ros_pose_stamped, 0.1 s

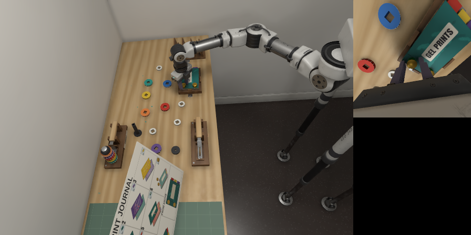R 845 -110 53, -2 -2 -100, -53 -85 2, 35. Base. Camera 606 703 1008, 20 -52 -83, -97 -20 -12
pose: {position: {x: 0.8452, y: -0.1101, z: 0.0533}, orientation: {x: 0.961, y: -0.277, z: -0.005, w: 0.011}}
gripper: {position: 0.0349}
base: {forward: 0.0000, left: 0.0000, turn_left: 0.000}

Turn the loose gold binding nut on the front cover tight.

pose: {position: {x: 0.8451, y: -0.1103, z: 0.0525}, orientation: {x: 0.996, y: -0.089, z: -0.005, w: 0.008}}
gripper: {position: 0.0110}
base: {forward: -0.0001, left: -0.0002, turn_left: 0.000}
